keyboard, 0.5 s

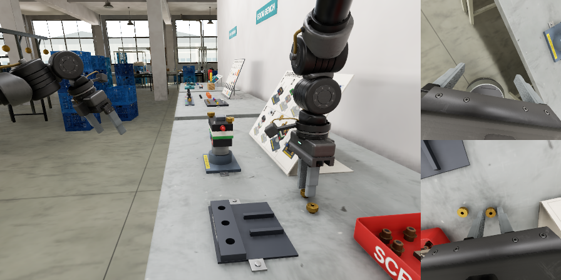R 213 272 508, 0 100 0, -10 0 100, 28. L -311 187 734, 32 91 27, 81 -11 -58, 110. Base. Camera 298, -1 29 96, 100 2 0

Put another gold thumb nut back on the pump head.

R> f8
